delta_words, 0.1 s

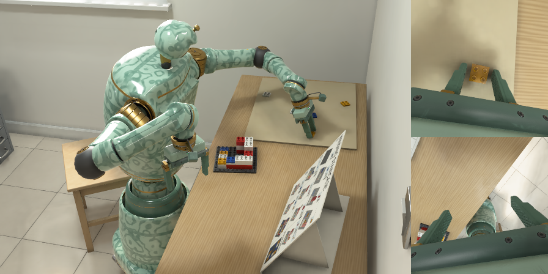R -97 910 1151, 1 100 0, -85 1 -53, 110. L 369 1120 1684, 33 93 -15, -44 1 -90, 46. Base. Camera 1144, -3 56 83, 100 5 0

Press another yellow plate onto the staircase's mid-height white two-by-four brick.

R right 0 L left 1 tipaway 4 tipleft 8 B500500500
